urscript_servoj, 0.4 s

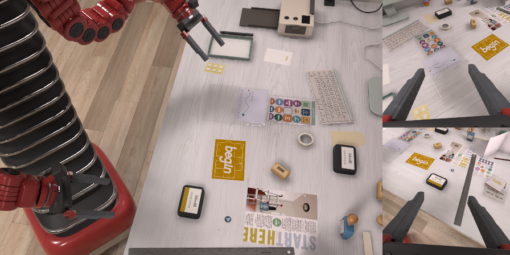R joints -3 6 3 26 53 -31 131, 580 69 250, 24 74 -62, 94 -34 -5, 80. L joints 100 4 4 24 60 -32 113, 264 613 197, 76 23 -61, 31 -95 2, 80. Torso joints 831. Camera 1101 13 1150, -51 30 -80, 56 83 -4
servoj([-0.0503, 0.1103, 0.0546, 0.4469, 0.9314, -0.5464, 2.2873]) # right
rq_move(0) # right
servoj([1.7481, 0.0773, 0.0636, 0.4258, 1.0496, -0.5605, 1.9711]) # left
rq_move(0) # left
set_torso([0.831])

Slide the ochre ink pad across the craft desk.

servoj([-0.1622, 0.1572, 0.0668, 0.4071, 0.9018, -0.5804, 2.1530]) # right
servoj([1.5360, 0.0523, 0.0673, 0.4686, 1.0295, -0.6007, 1.9559]) # left
